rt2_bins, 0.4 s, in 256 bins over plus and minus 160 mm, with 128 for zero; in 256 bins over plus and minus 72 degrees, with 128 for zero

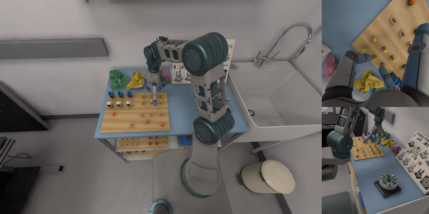R 550 186 121, 3 4 -100, -4 100 4, 35, tips 0 -27 157, 124 0 138, 0 27 158, -124 0 138. Base. Head -2 57. Camera 11 161 730, 55 -2 -83, -3 -100 0

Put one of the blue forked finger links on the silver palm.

0 140 207 122 124 131 125 200 128 128 128 128 128 128 128 128 128 128 128 128 128 128 128 128 128
